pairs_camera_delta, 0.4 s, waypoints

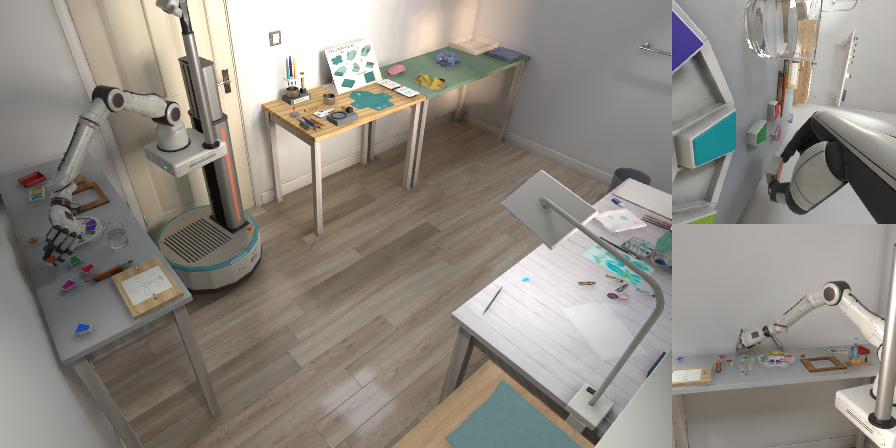R -1054 128 1627, -40 90 -20, 87 30 -40, 22, tips 22 35 176, 21 94 178, 9 63 90, -14 59 81, -31 59 73. Base. Camera 1196, 0 -77 -64

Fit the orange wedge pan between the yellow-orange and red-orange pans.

position x=-38 y=-75 z=+62 rotation rx=+0.5 ry=-3.4 rz=-2.6 grip=-16 thumb thumb_x=+1 thumb_y=+12 thumb_z=-3 index index_x=+2 index_y=-12 index_z=-3 middle middle_x=+0 middle_y=+1 middle_z=-1 ring ring_x=-1 ring_y=+3 ring_z=-2 little little_x=+1 little_y=+0 little_z=+0 | base forward=+0 left=+0 turn_left=+0.0
